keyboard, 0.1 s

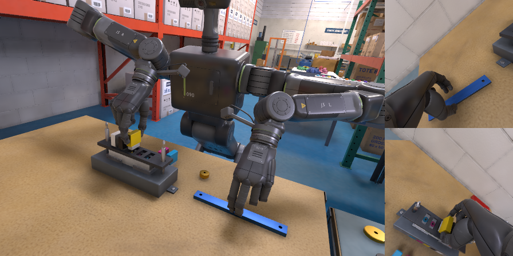R -131 243 508, 0 100 0, -46 0 -89, 21, tips 15 22 124, 16 72 125, 7 45 63, -10 42 56, -22 42 51. L 136 325 385, 0 100 0, 46 0 89, 33, tips 15 -23 124, 23 -71 125, 6 -71 125, -10 -40 66, -22 -39 60. Base. Camera 1161, 3 38 93, 100 -9 0

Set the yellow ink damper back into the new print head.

R> f2 x15 L> x1
